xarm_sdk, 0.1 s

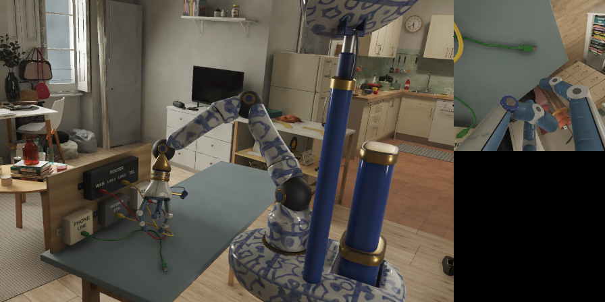R 441 194 126, -18 40 -90, -36 82 44, 38, tips 0 28 102, 22 13 147, -23 14 147. Base. Camera -215 1099 710, 41 -87 -27, -89 -44 8
arm.set_servo_cartesian([440.7, 193.8, 125.9, 153.9, 0.0, -156.3])
arm.set_gripper_position(228)
arm.move_thumb(0.0, 28.4, 102.2)
arm.move_index(22.4, 13.1, 146.6)
arm.move_middle(-23.1, 13.6, 146.8)
base.move(0.0, 0.0, 0.0)

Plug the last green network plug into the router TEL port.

arm.set_servo_cartesian([416.9, 190.1, 81.6, 154.3, -0.2, -142.3])
arm.move_thumb(0.0, 28.4, 101.8)
arm.move_index(22.5, 13.1, 146.6)
arm.move_middle(-22.4, 13.5, 146.8)
base.move(0.1, 0.0, 0.0)
